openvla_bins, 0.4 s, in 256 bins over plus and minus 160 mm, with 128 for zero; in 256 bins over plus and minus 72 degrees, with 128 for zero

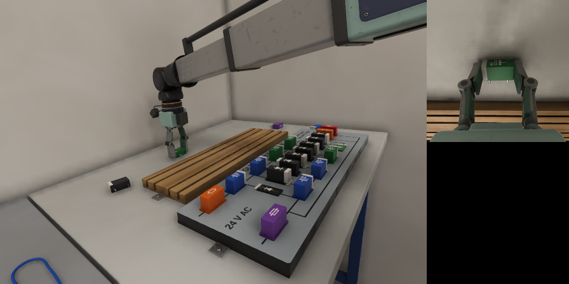R -115 27 772, 9 95 30, 59 -29 75, 45. Base. Camera 256, -9 -95 -30

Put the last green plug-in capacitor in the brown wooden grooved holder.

128 122 126 128 128 128 79 128 128 128
